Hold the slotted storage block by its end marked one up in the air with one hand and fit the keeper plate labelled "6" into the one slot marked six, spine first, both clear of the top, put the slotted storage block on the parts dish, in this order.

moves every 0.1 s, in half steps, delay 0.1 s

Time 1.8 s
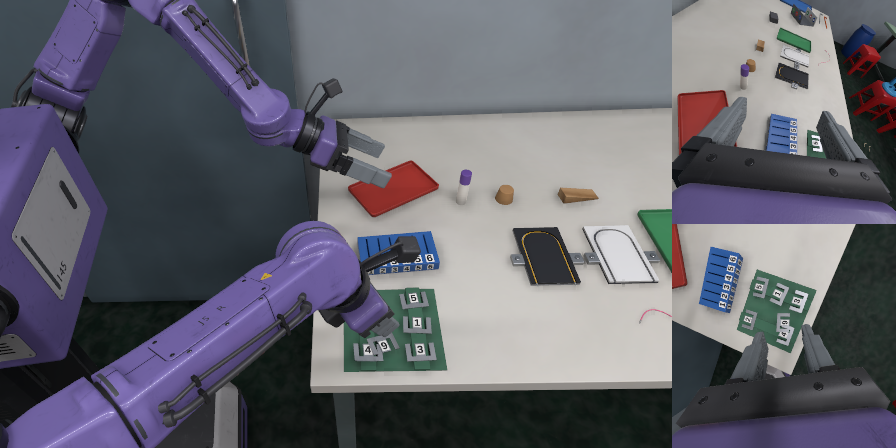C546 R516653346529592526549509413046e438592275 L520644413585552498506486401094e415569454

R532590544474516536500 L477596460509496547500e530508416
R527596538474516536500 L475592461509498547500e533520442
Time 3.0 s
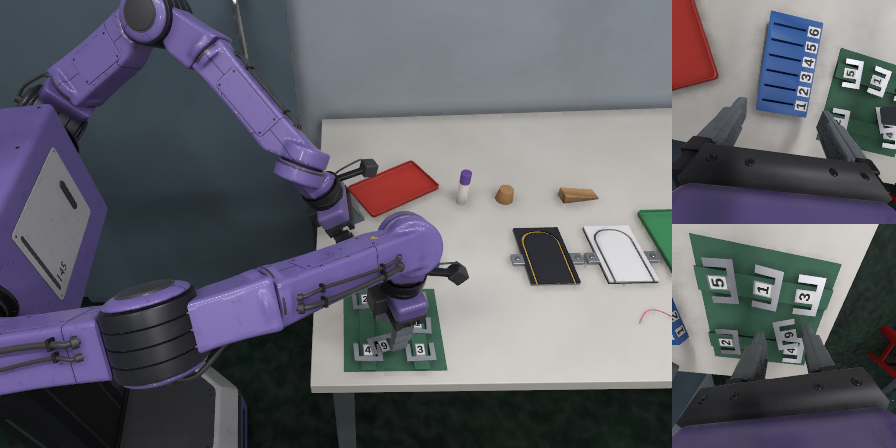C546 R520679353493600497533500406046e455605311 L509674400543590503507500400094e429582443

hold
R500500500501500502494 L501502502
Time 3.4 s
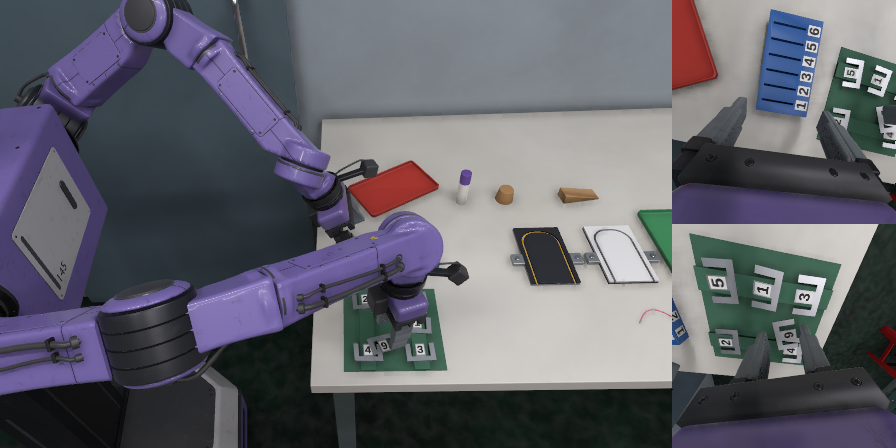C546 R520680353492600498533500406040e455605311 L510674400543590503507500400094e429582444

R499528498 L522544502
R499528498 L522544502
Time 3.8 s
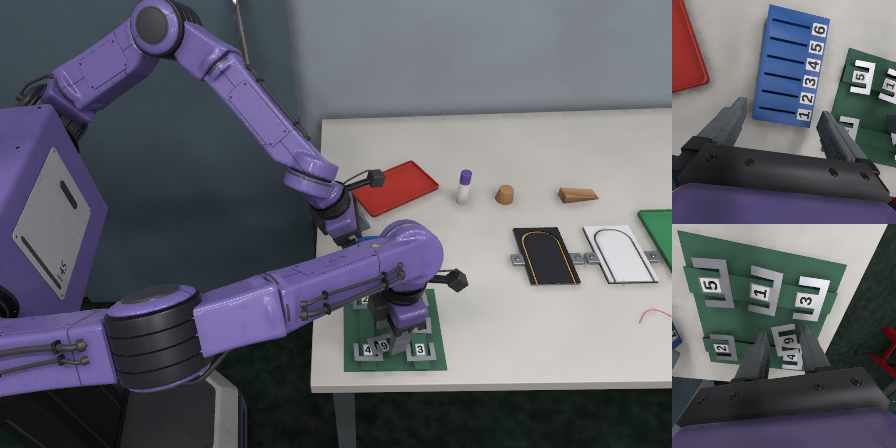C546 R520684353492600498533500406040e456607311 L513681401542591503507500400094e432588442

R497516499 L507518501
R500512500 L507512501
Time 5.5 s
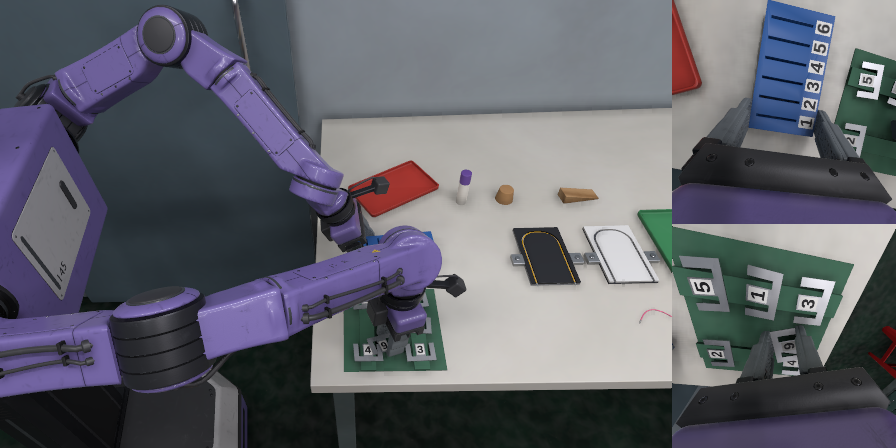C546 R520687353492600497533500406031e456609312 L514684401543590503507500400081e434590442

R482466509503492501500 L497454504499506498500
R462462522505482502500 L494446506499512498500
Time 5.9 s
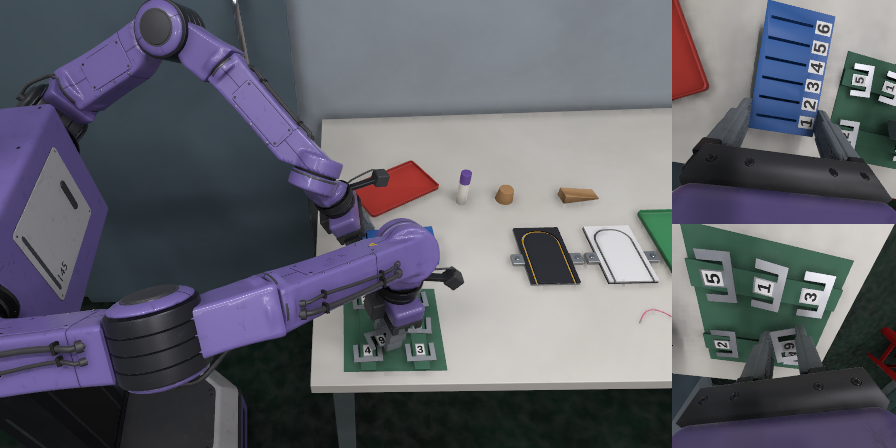C546 R517682355492600498539502408031e455604309 L514678401543590501503500400081e431586445

R437488538508432502500 L486444516501538497500e474476553
R462494522511404503500 L483448518500544500500e473484564
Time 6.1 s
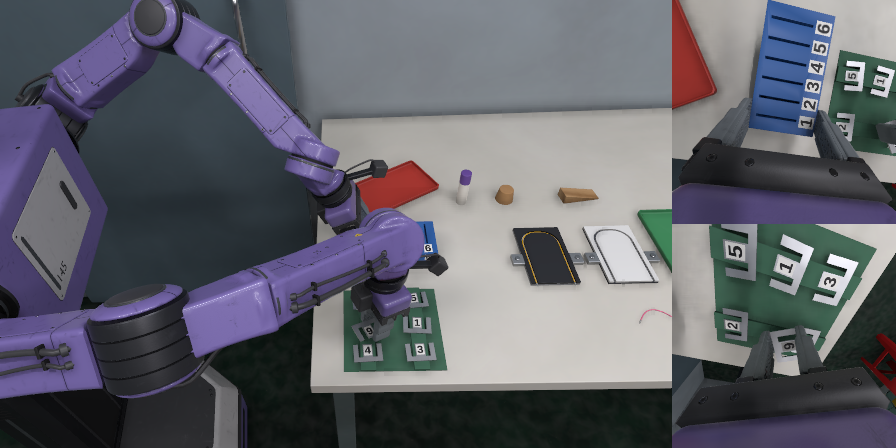C546 R510680359491600499550503413031e454601307 L513673403543590498494500400081e429584449

R486498508511382503500 L480452522500546500500
R496500502513374502500 L477456526500548500500
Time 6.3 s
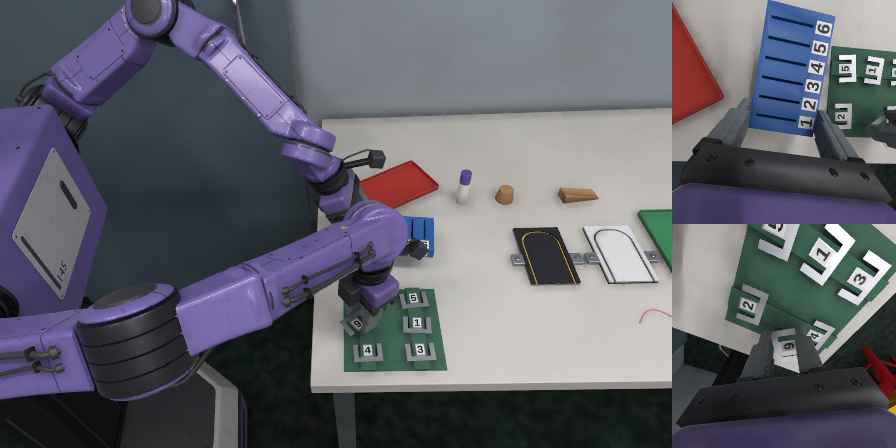C546 R507679361491600499572506431031e454601306 L511669404542590492481500402081e427583455

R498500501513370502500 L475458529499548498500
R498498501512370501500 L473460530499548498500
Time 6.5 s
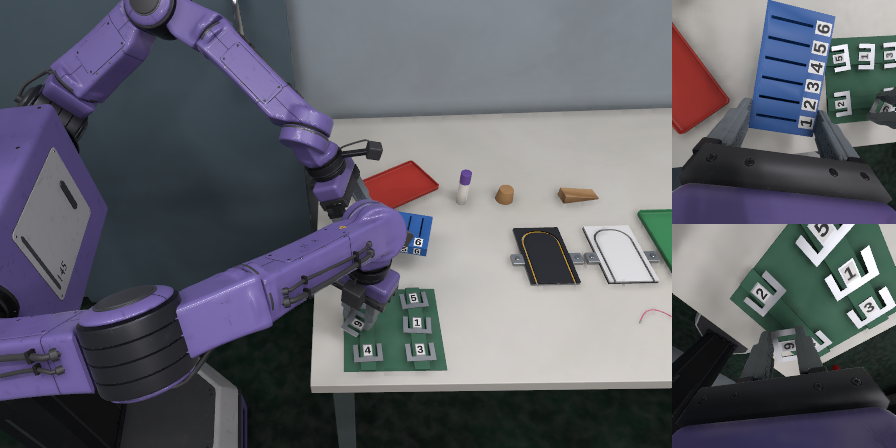C546 R507680361491600499592508461031e454601306 L509665406540591487468500405081e424583461

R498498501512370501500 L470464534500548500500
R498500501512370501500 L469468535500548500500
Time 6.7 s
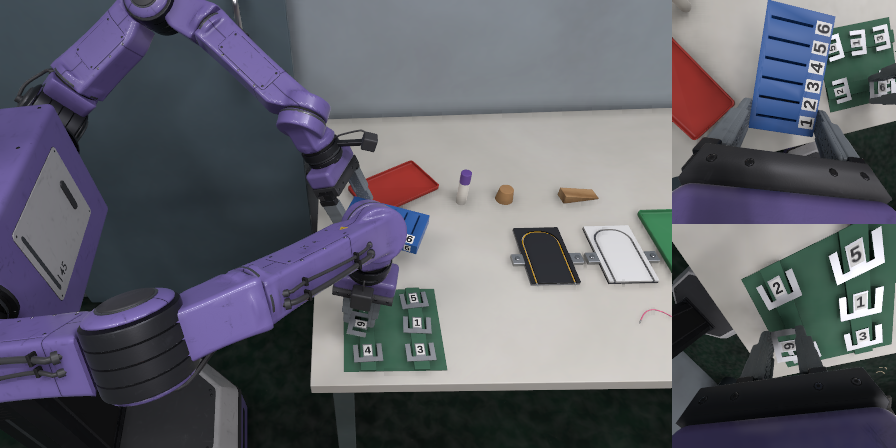C546 R507679361491600499600509498031e454602306 L507662409538590481455500411081e422584467

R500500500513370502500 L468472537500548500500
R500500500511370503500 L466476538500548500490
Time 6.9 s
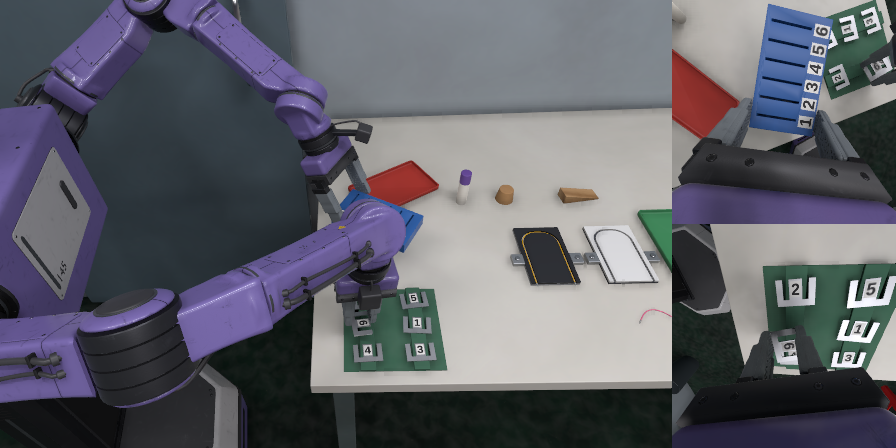C546 R507679361491600499594509534031e454602305 L505659412536590476443500418071e419585473

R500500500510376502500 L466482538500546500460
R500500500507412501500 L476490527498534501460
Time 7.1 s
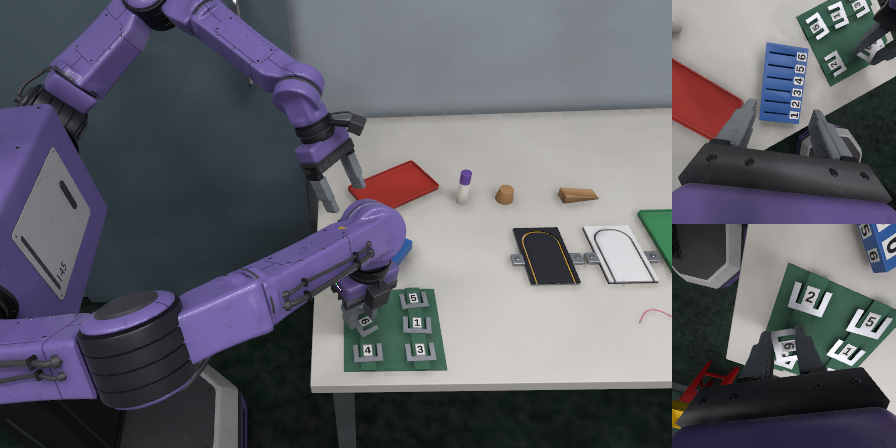C546 R507679361491600499575508566031e454602306 L502657415532590471432501427050e417587478

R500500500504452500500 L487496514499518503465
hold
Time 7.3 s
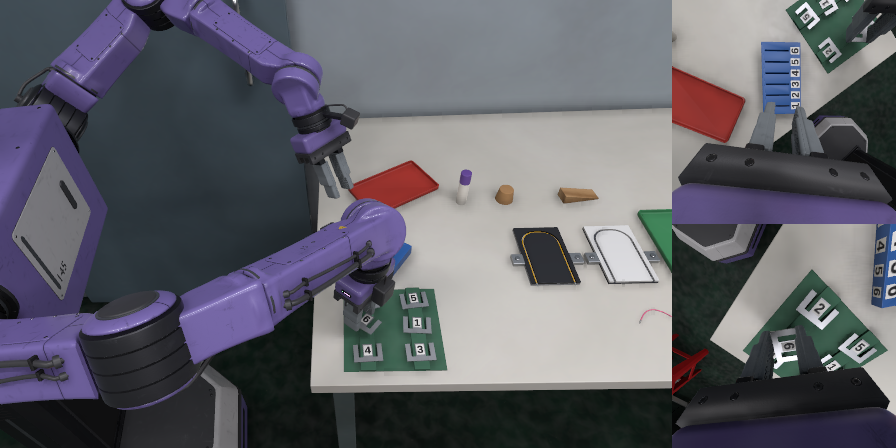C546 R507679361491600499556506583031e454603305 L500657417529590468425500434010e415588480

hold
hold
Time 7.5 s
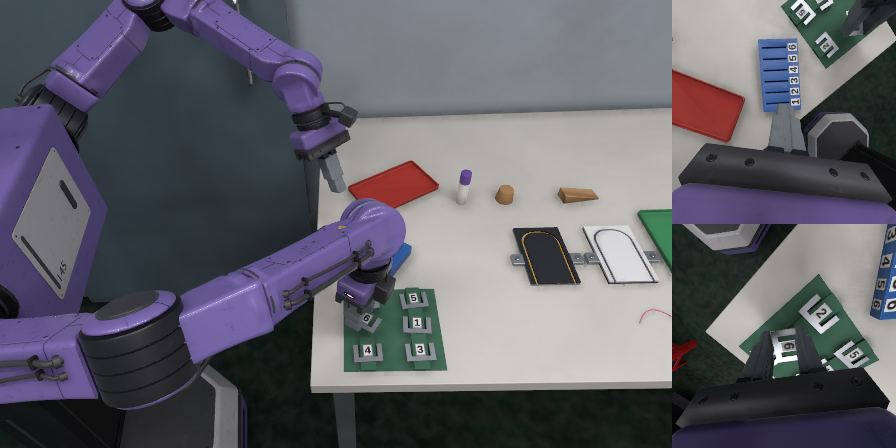C546 R507680361491600499552506585031e454603305 L500657417528590467424500435000e416588480

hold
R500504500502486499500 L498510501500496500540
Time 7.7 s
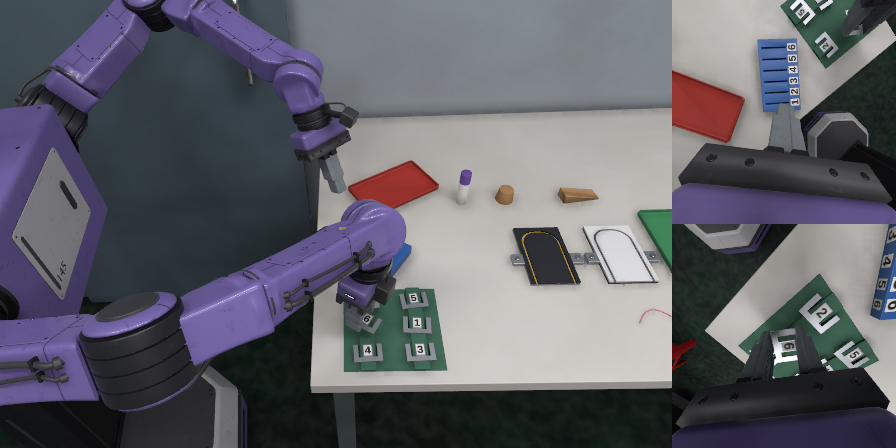C546 R507680361491600499552506585031e454603305 L500657417528590467424500435000e416588480

R501512497504470500500 L499522498500490500540
R501518497506458499500 L498538496501486502540
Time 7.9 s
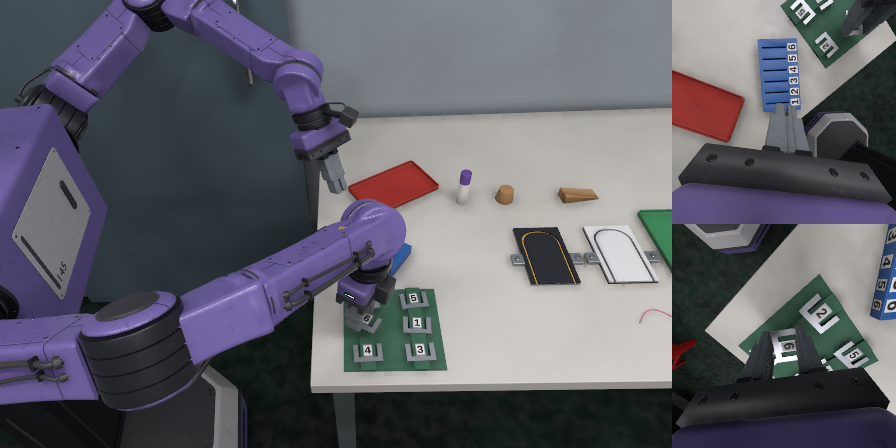C546 R507680361491600499549505587031e454603305 L499657417528590468425500434034e416588480

R502522499506456499500 L498548496501482502540
R500522500506458499500 L498556496503482501535
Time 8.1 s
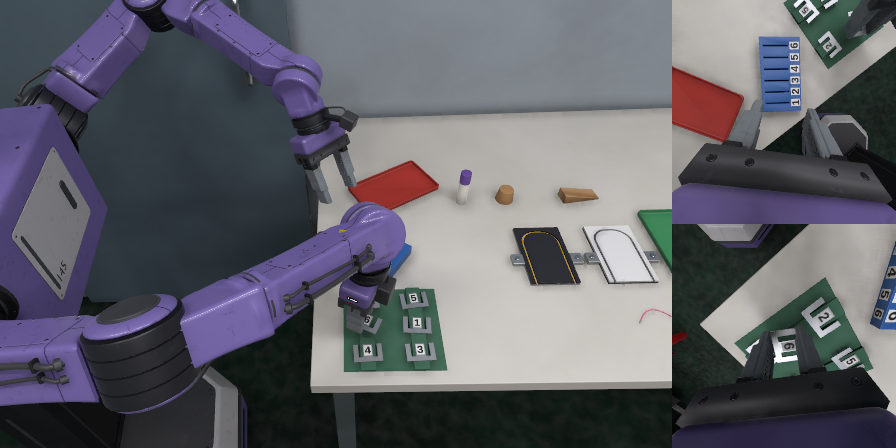C546 R507681361491600500538504592031e454604305 L499660417529591469428499431073e417589479

R500520500506462499500 L498556496503480501500
R500516500504474500500 L498552496503480501500
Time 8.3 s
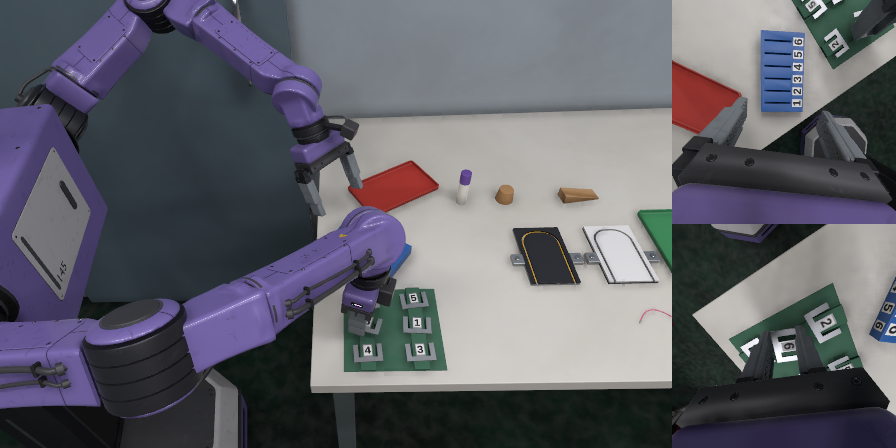C546 R507683361492600500529502596031e455605304 L499664417530591471431499428094e417589479

R500512500503486501510 L496544497501480502500
R500508500500496500509 L497534499500484500500
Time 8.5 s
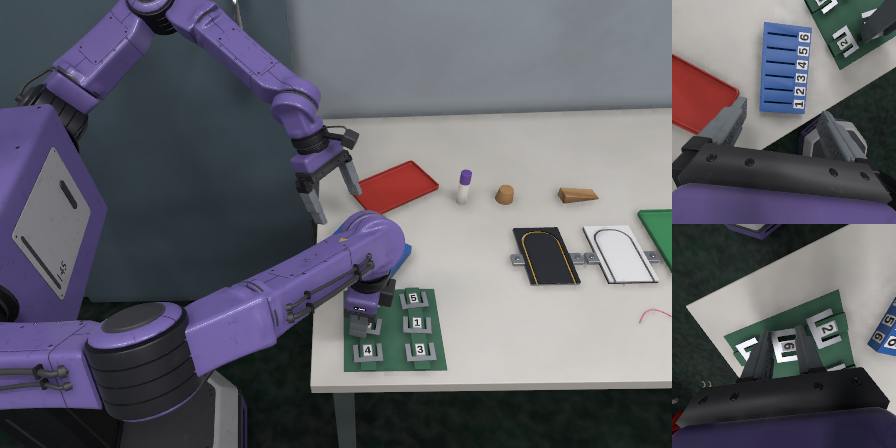C546 R507685361492600501519501598031e455606304 L499669416531591474436500423094e419589477

R498502501 L497526499500488500500
R498488501500500500500 L499516498
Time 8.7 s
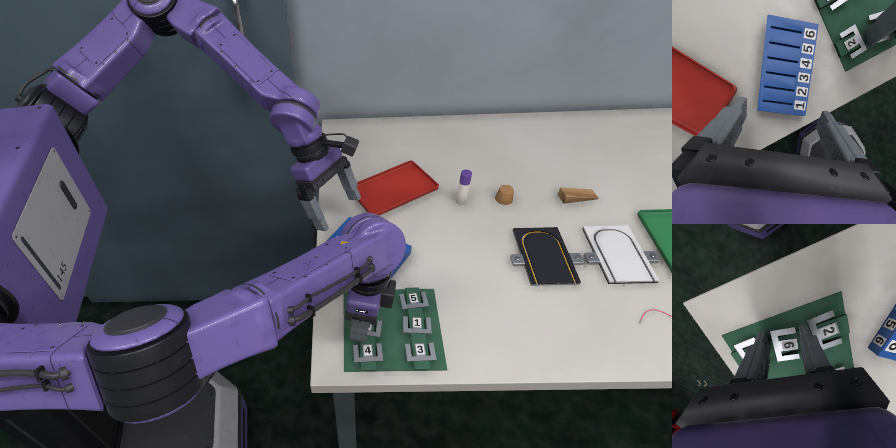C546 R508685361492600501518501598040e455606304 L499672416532591475440500420094e419589476

R501472502500502500500
R514464513500514496500
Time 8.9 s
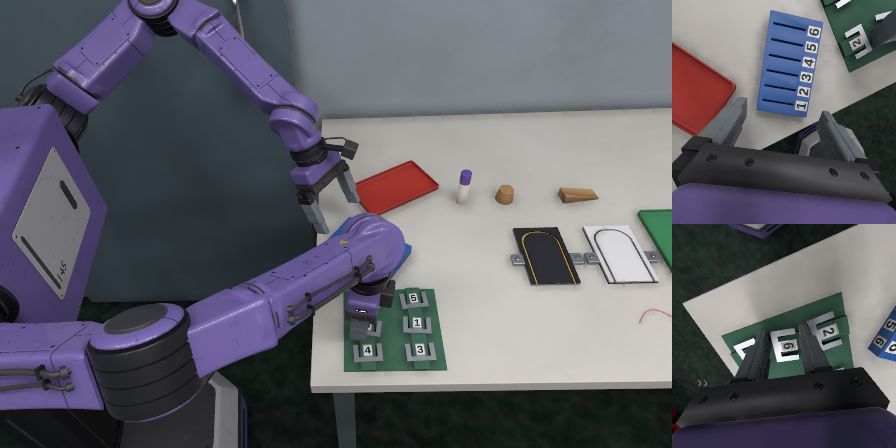C546 R507684361492600501518501598040e455605304 L499674416533591476441500419094e420589476

R524464524497530490522
R521476523495560491500
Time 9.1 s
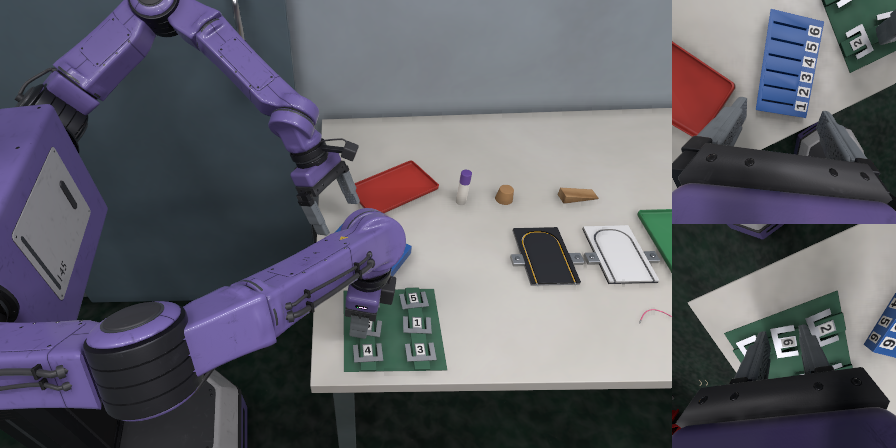C546 R508682361492600501520500598040e455605304 L499674416533591476441500419094e420589476

R512488514495586496500
R505496504495606498500
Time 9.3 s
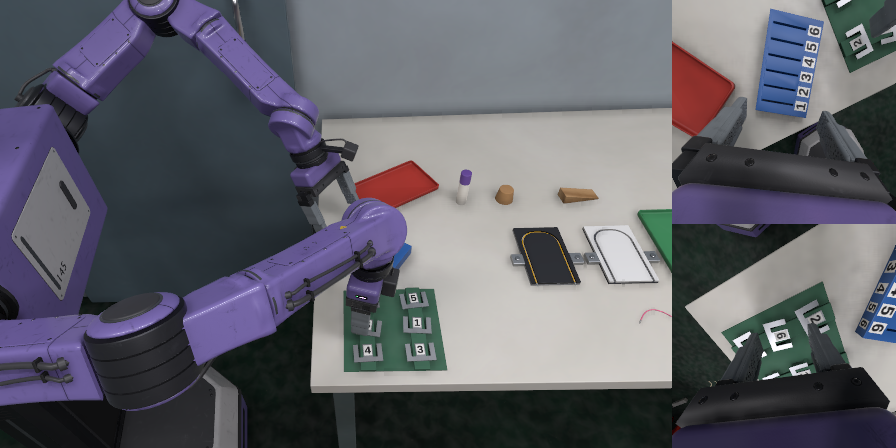C546 R510679364496600501538501592062e455604307 L499674416533591476441500419094e420589476

R502498499496612500500
R500500500496616500500
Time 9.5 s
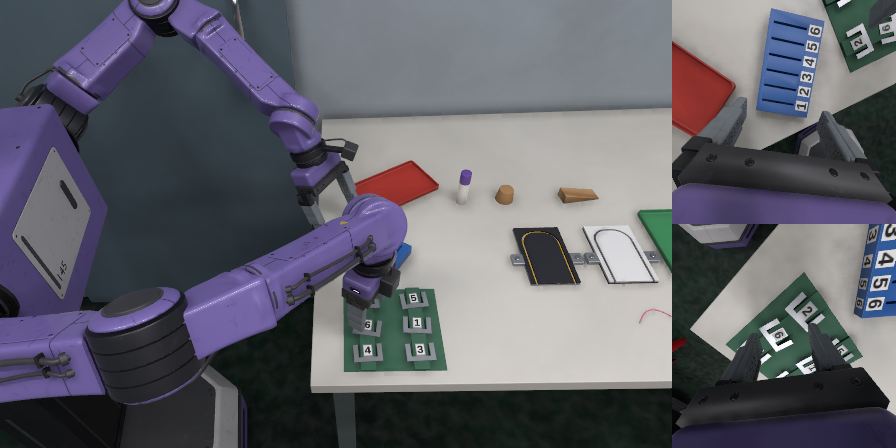C546 R511679364496600501564502576062e455603307 L499674416533591476441500419094e420589476

R500500500496616500500
R500500500496616500500
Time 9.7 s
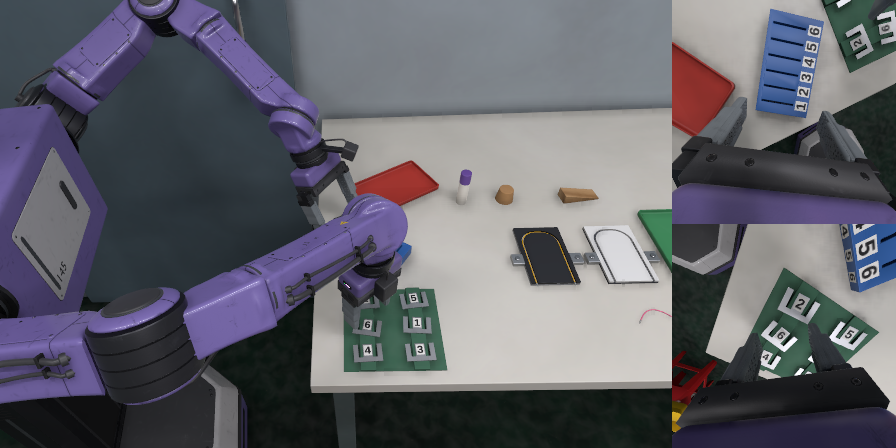C546 R511679364496600501586503552062e455603307 L499674416533591476441500419094e420589476

R500500500496612500500
R500500500497592495500
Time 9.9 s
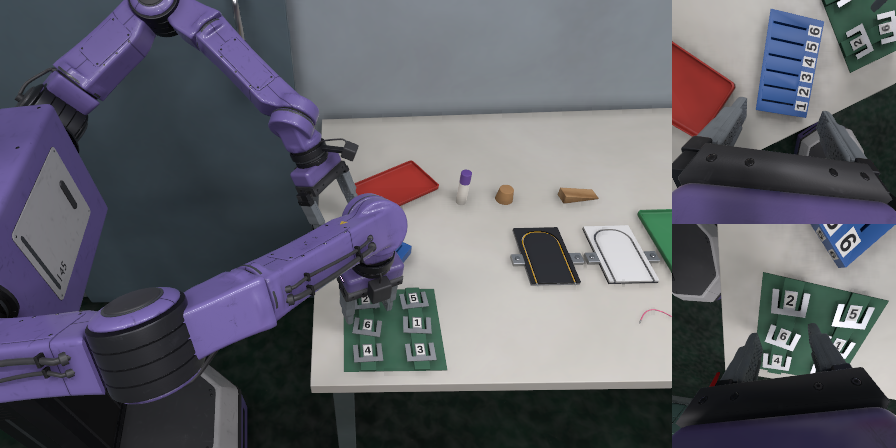C546 R511679364496600500598504521062e455603307 L499674416533591476441500419094e420589476

R502500499498568492500
R502500499498540492500
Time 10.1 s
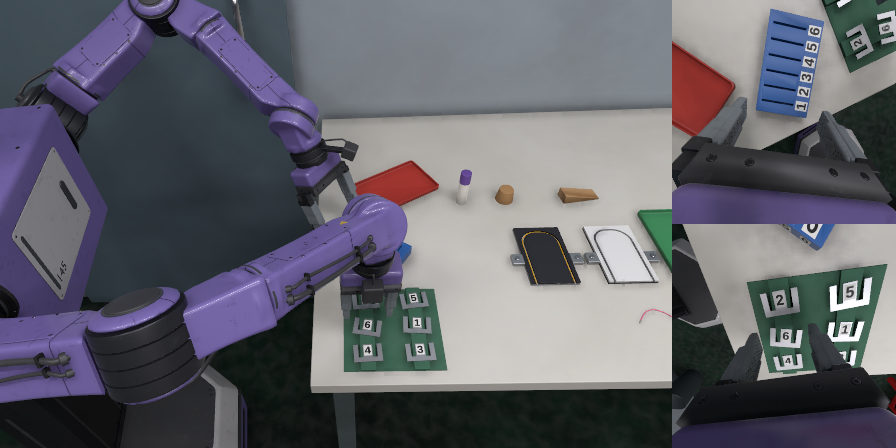C546 R511679364497600500600503500062e455603307 L499674416533591476441500419094e420589476

hold
hold
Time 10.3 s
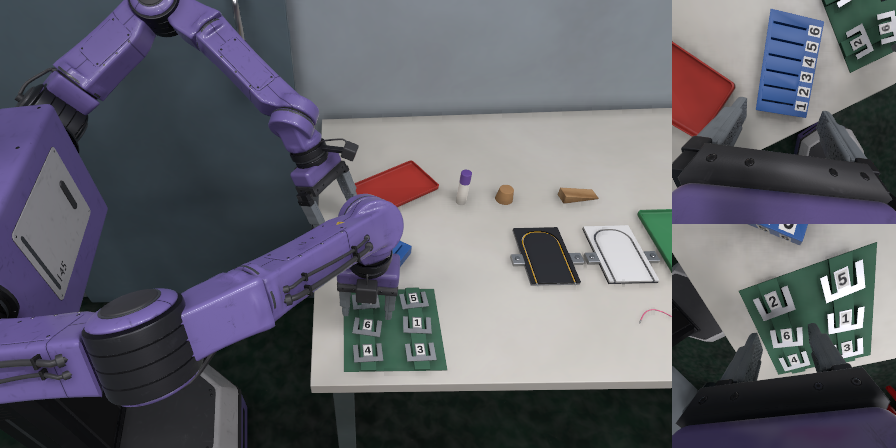C546 R511679364500600500599500483062e454603306 L499674416533591476441500419094e420589476

hold
hold
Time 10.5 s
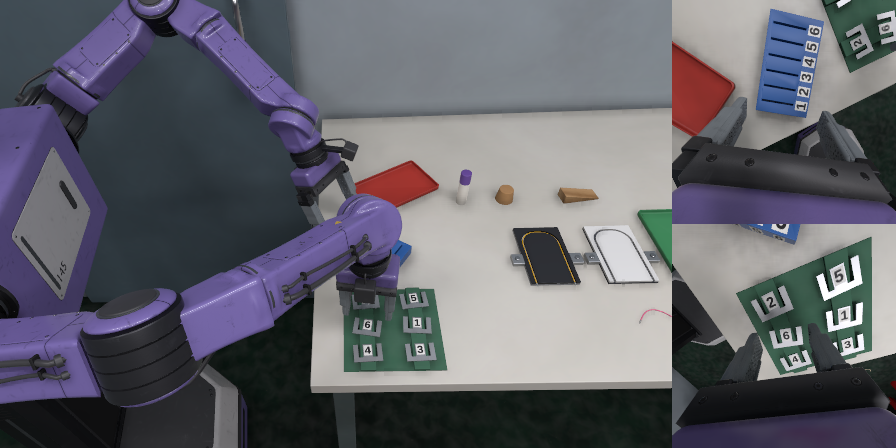C546 R511679364500600500598500482062e454603306 L499674416533591476441500419094e420589476

R500510500500502500500 L505518497
R502520499 L512534493
R503530501501502502500 L515546490
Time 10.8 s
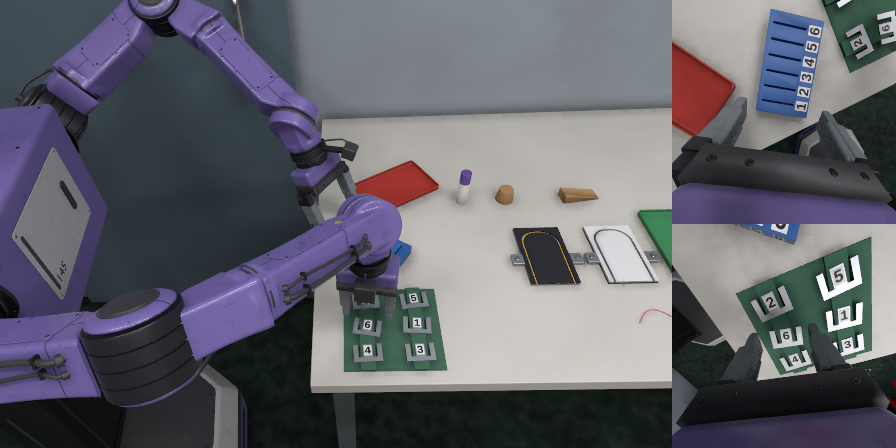C546 R511680364500600500598500481062e454603306 L499675416533591476441500419094e421591475

R503532501 L517544489
R500528500 L513538491
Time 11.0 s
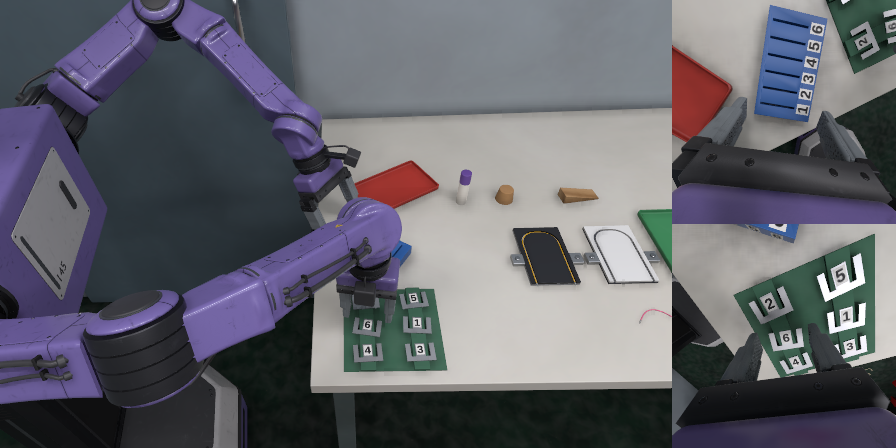C546 R511682364500600500598500481062e455605307 L501679415533591476441500419094e423593474

R500522500 L510528493
R500516500 L506520494
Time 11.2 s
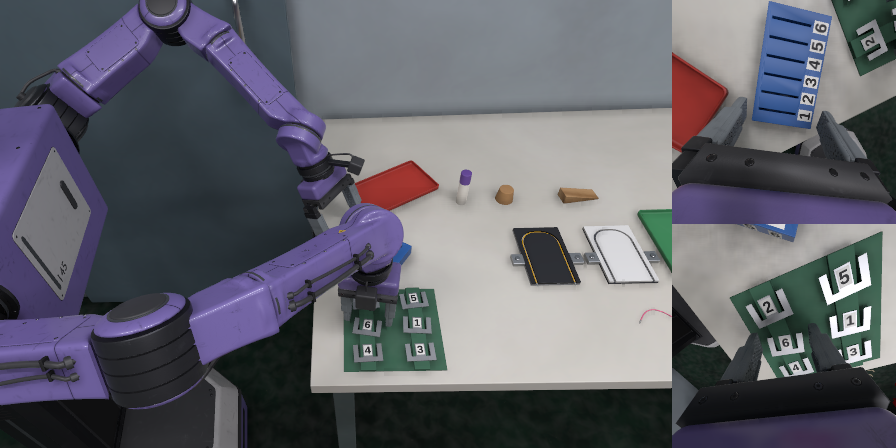C546 R511685364499600500598501481062e455606307 L502682414533591476441500419094e425594473

R500512500 L504512495
hold
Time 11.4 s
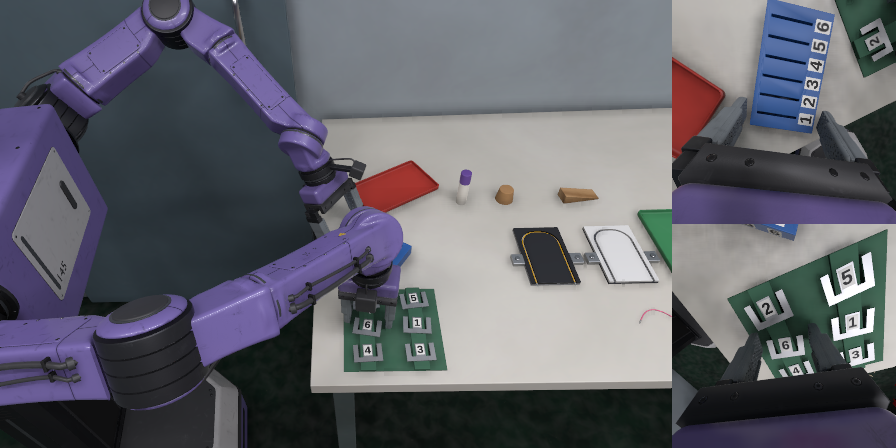C546 R511686364499600500598501481062e455607307 L502684414533591476441500419094e425595472

L502502499
hold
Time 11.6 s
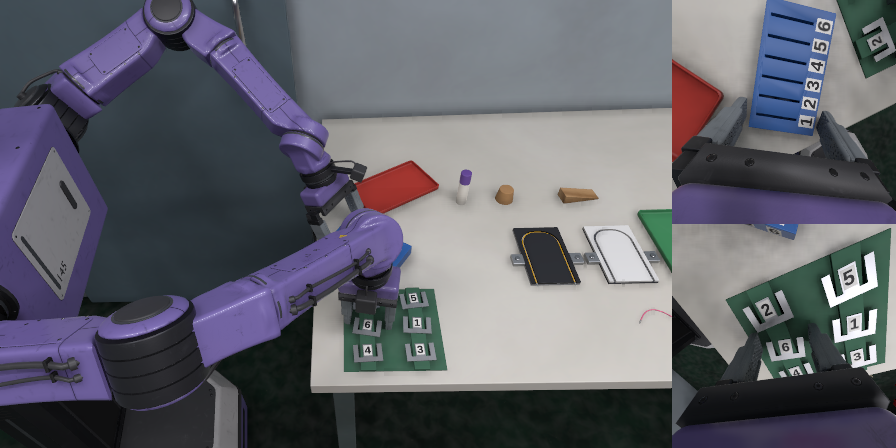C546 R511687364499600500598501481062e455607307 L503684414533591476441500419094e425595472

R500500500500500500460 L500500500500498500460
R500500500500500500460 L500500500500498500460
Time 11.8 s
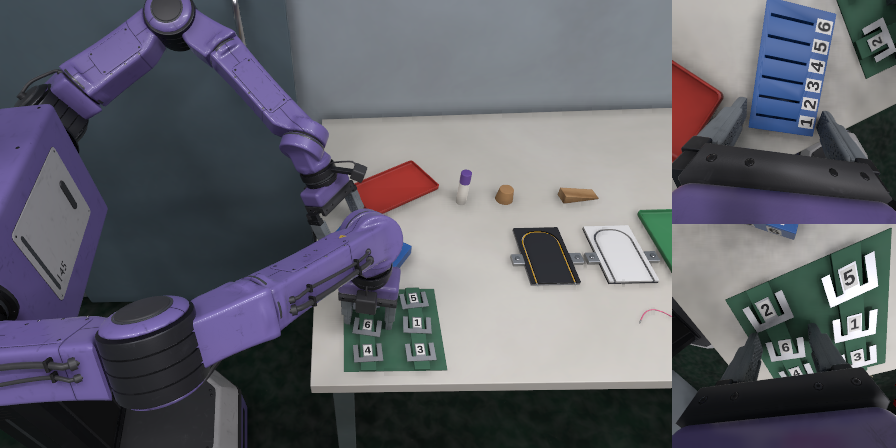C546 R511687364499600500598501481050e455607307 L503684414533591476442500419094e426595472

R500500500500500500460 L500500500500500500460
R500500500500500500490 L500500500500500500490
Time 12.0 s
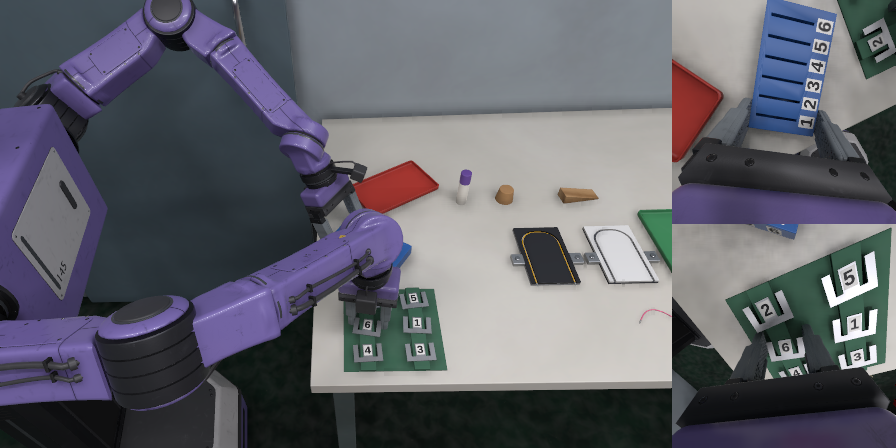C546 R511687364499600500598501481047e455607307 L503684414533591476442500419081e426595472

R500500500500500500490 L500500500500500500490
R500500500500500500490 L500500500500500500490
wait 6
R500486500e496486502 L498484501
R500472500 L498468501500502500500
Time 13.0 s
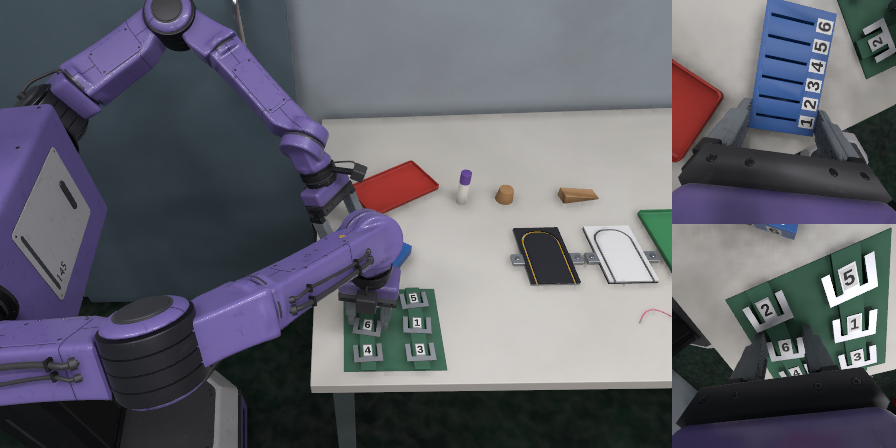C546 R511687364499600500598501481047e455607307 L503684414533591476442500419081e426595472

R498454501506498499500 L496444500500506500500
R496446502512496501500 L491432500500512500500
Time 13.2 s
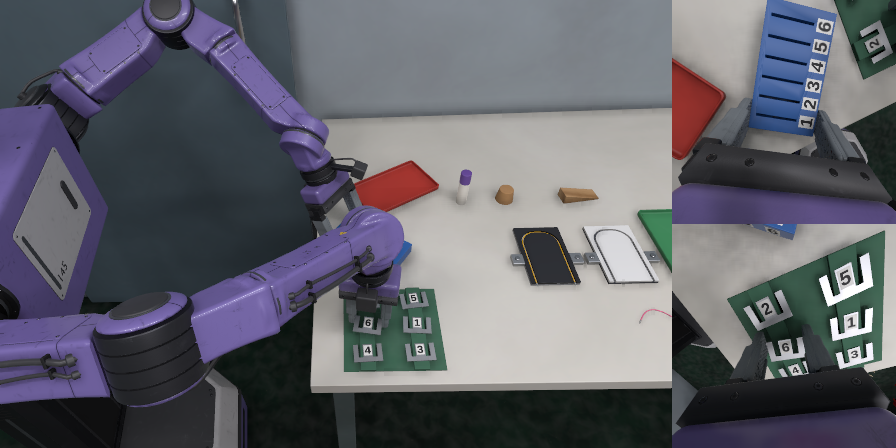C546 R512683364500600501598501481047e455604307 L502681414532592476441500419081e424593473

R497442504522494502500 L489422501499522498500
R498442508530492502500 L483422502499530498500e472482524
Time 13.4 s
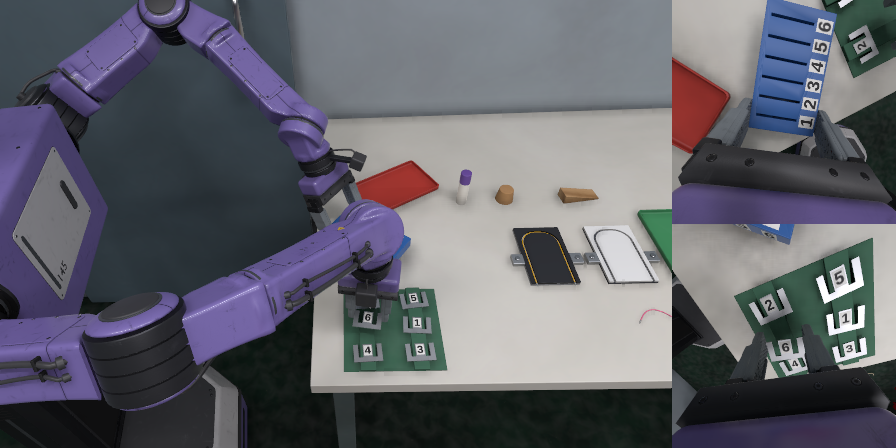C546 R511679365499600506598502483047e454603304 L502674414531592475437500422081e422592474

R498440510538492503500 L478424505499538498500
R497438511545490503500 L472428506500544500500
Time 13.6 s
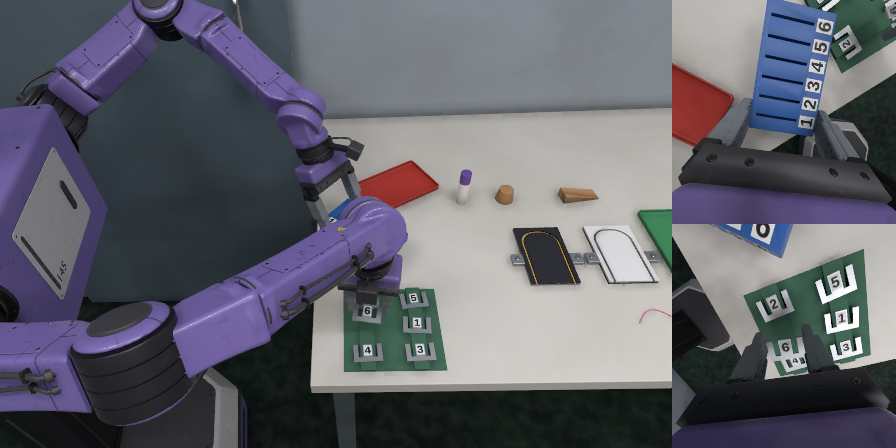C546 R511674365499599515599504485047e453602299 L500668414529592472430500429081e420590476

R495438512548490504500 L464432508500548500500
R495438512549488503500 L458436511500550500500
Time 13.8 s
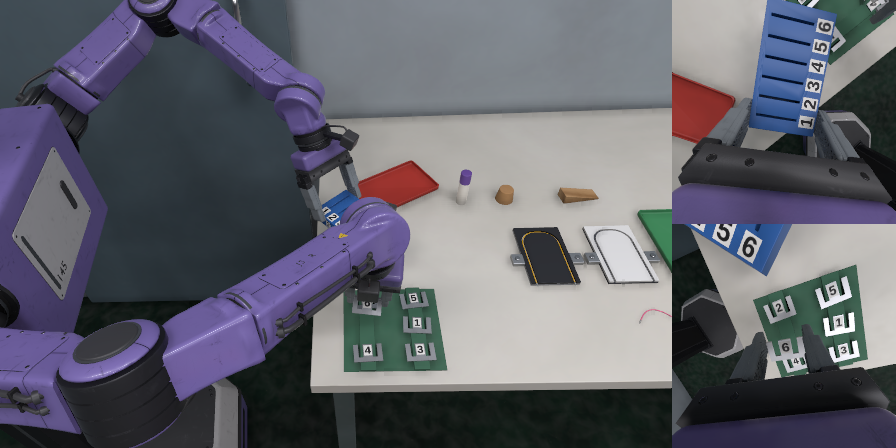C546 R511669366497596528599506489047e452603294 L497663415524592468421500439081e418590479

R493438513549488503500 L454448511499550498500
R493436513549488503500 L453460514499548498500
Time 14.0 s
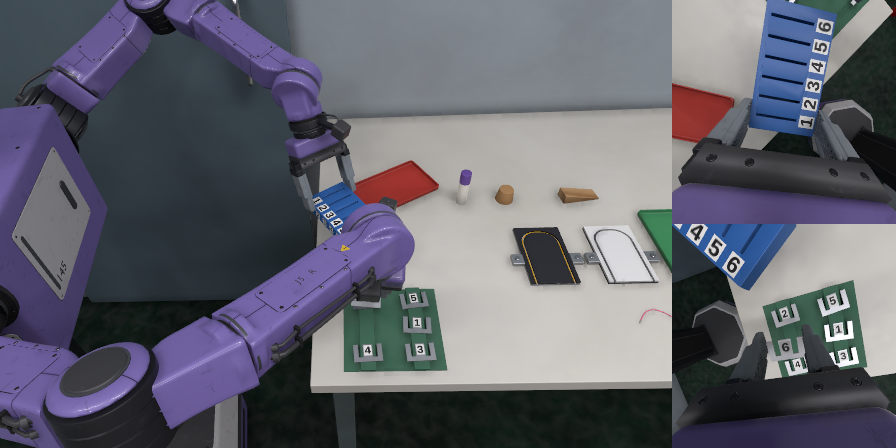C546 R510664367495591541599508493047e451605289 L494658416520592465413500451081e415590481

R490436512548488504500 L459472513498540501500
R491434514547488502500 L467484511498530501500
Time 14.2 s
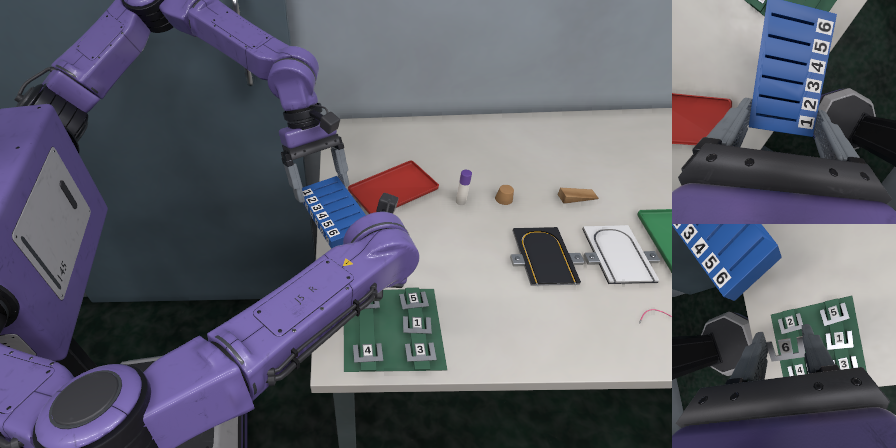C546 R510658369493585553600510498047e450607285 L490655417515592463407500463081e413590484

R490436515548490504500 L479492507
R489436517549490503500
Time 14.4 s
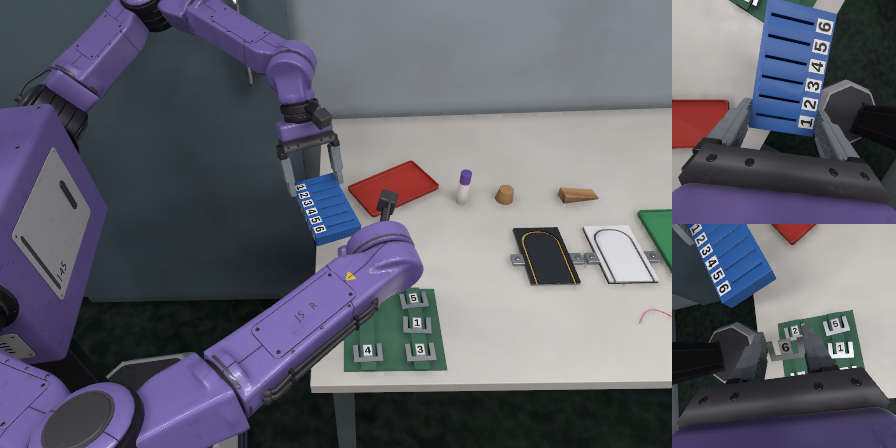C546 R509653370490577563599510503047e449609282 L488655418512592462405500469081e412591485

R483438520549488503500
R482440525549488503500
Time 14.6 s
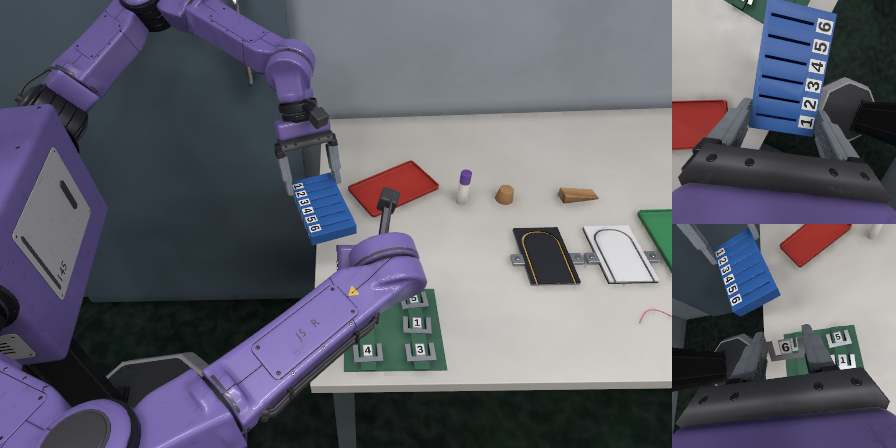C546 R508648371487567573599511507047e448612280 L488655418512591461405500469081e412591485

R478446535549488503500
R475456543549488503500
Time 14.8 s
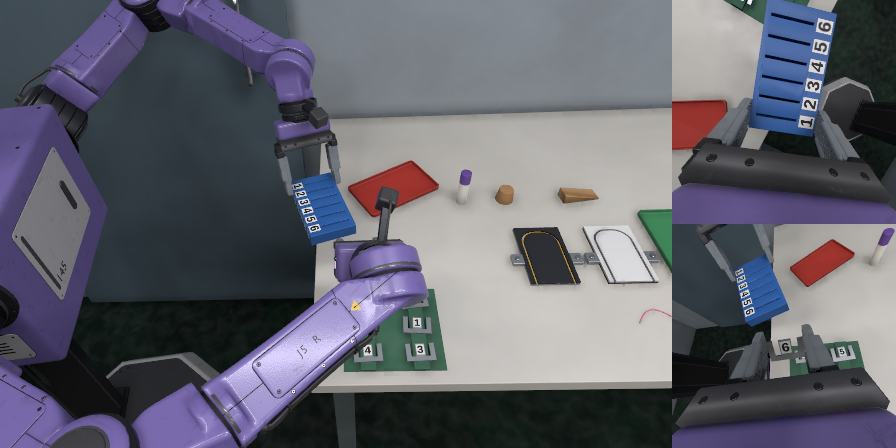C546 R507644373485559579599510511047e448613279 L487655418512591461405500469081e412591485

R472468549549488503500
R474480553549490503500
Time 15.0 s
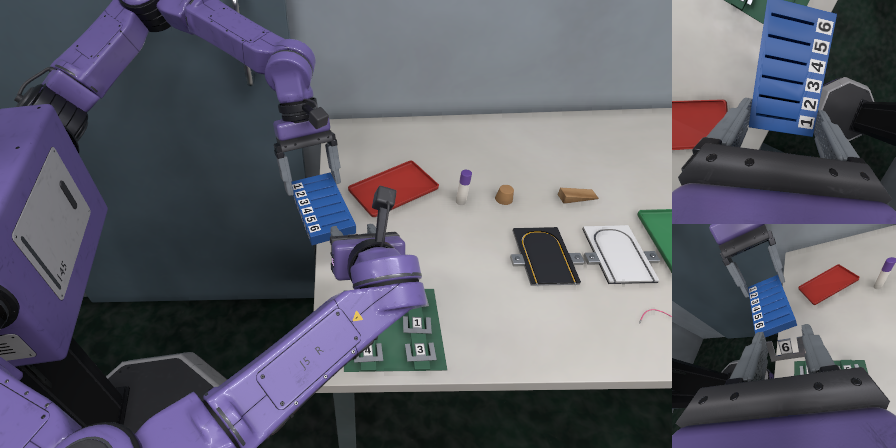C546 R504640378481545587598509517047e448618278 L488655418512591461405500469081e412591485

R473490555549490503500 L499498498
R476498553548490504500
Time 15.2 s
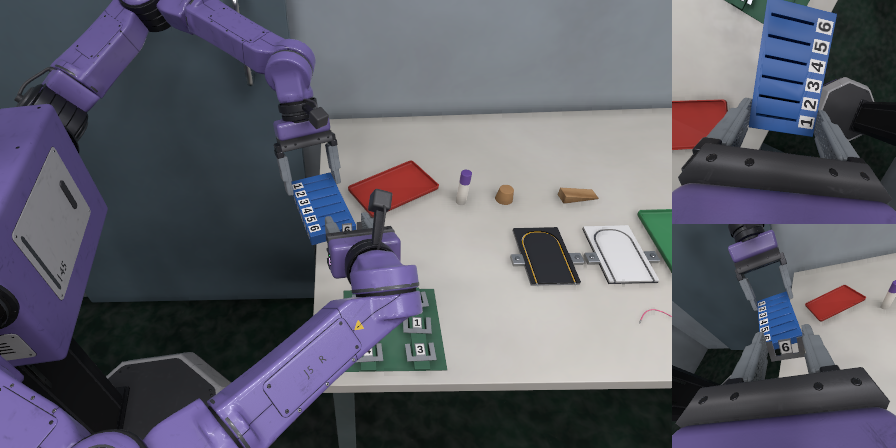C546 R502639382478532592598507521047e449623279 L488655418512591461405500469081e412591485

R479500550548488504500
R482502543547488502500
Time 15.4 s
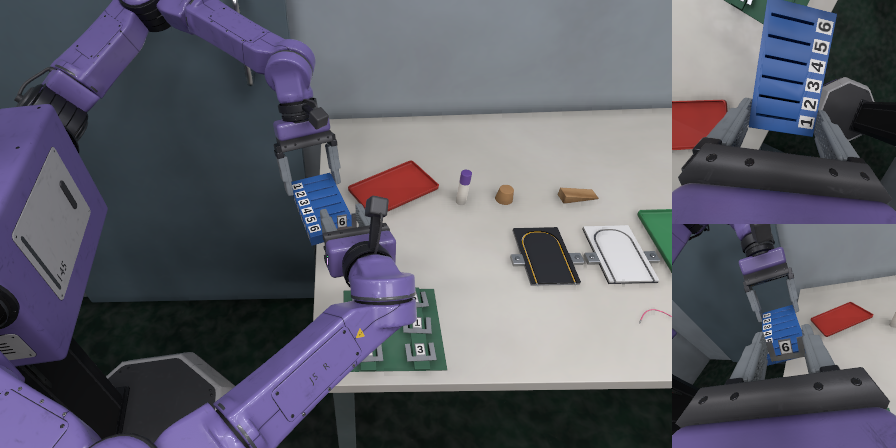C546 R500639387475520595597505525047e449629281 L487655418512591462405500469081e412591485

R486502533539490502500
R490502524530494502500e502554526
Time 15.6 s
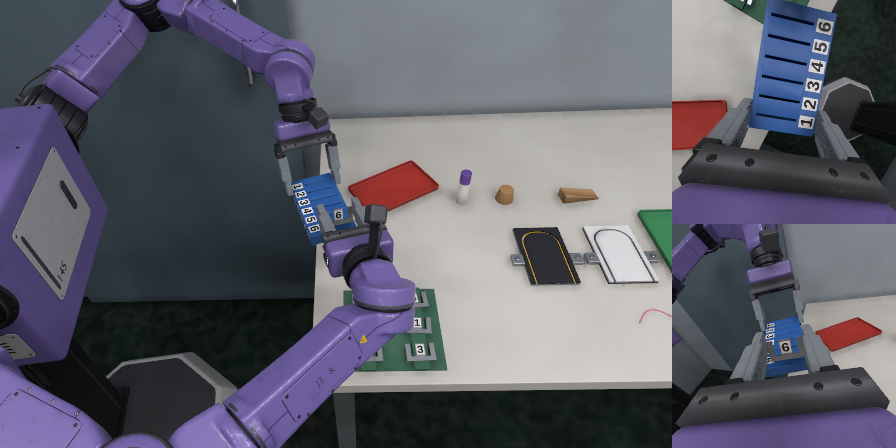C546 R499639390471508595596502529047e450634284 L488655418512591462405500469081e412591485

Re500538516
R497500506
